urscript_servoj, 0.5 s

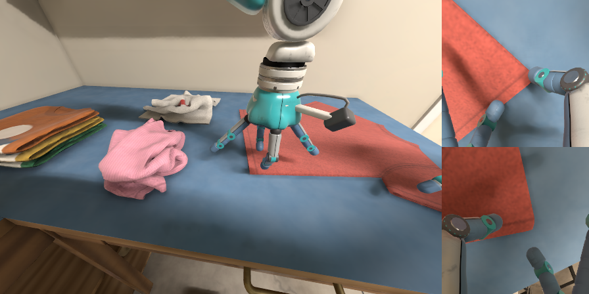R joints 73 85 -92 127 81 -64 -128, 346 -352 47, 0 0 -100, -99 -11 0, 38, tips 0 -26 123, 94 0 111, 0 26 123, -96 0 109. L joints 99 15 -99 86 -81 64 -86, 394 -35 45, 0 0 -100, -99 -11 0, 38, tips 0 26 123, 95 0 110, 0 -26 123, -95 0 110. Torso joints 425. Base. Head 9 37. Camera 163 13 231, 79 12 -61, 15 -99 0
servoj([1.2772, 1.4763, -1.6116, 2.2085, 1.4219, -1.1156, -2.2265]) # right
rq_move(178) # right
set_thumb([0.000, -0.026, 0.123]) # right
set_index([0.094, 0.000, 0.111]) # right
set_middle([0.000, 0.026, 0.123]) # right
set_ring([-0.096, 0.000, 0.109]) # right
servoj([1.7248, 0.2580, -1.7362, 1.5088, -1.4218, 1.1130, -1.5005]) # left
rq_move(178) # left
set_thumb([0.000, 0.026, 0.123]) # left
set_index([0.095, 0.000, 0.110]) # left
set_middle([0.000, -0.026, 0.123]) # left
set_ring([-0.095, 0.000, 0.110]) # left
set_torso([0.425])
set_base([0.000, 0.000, 0.0000])
set_head([0.1488, 0.6496])

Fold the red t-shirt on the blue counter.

servoj([1.2214, 1.4482, -1.6332, 2.1827, 1.3503, -1.0652, -2.2102]) # right
rq_move(177) # right
set_index([0.097, 0.000, 0.108]) # right
set_ring([-0.096, 0.000, 0.108]) # right
servoj([1.6932, 0.2261, -1.7866, 1.4751, -1.4410, 1.0626, -1.5047]) # left
set_index([0.097, 0.000, 0.108]) # left
set_ring([-0.097, 0.000, 0.108]) # left
